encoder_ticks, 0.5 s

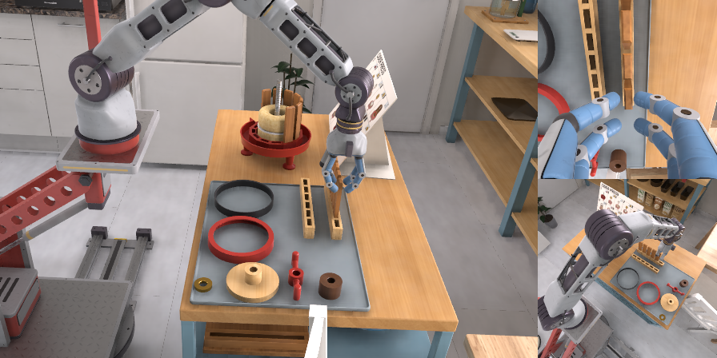R joints 18 45 82 0 53 -19, 850 -205 150, 0 0 -100, 100 1 0, 15, tips 19 -16 147, 18 16 147, -18 16 147, -18 -15 147. Torso joints 503. Base. Camera 645 -1350 859, 2 85 -53, 100 1 5
2257,2560,2981,2051,2652,1833,15,19,-16,147,18,16,147,-18,16,147,-18,-15,147,503,0,0,2048

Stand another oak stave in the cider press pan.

2257,2572,2983,2052,2636,1834,6,18,-12,147,18,11,147,-18,6,147,-18,-5,147,503,0,0,2048
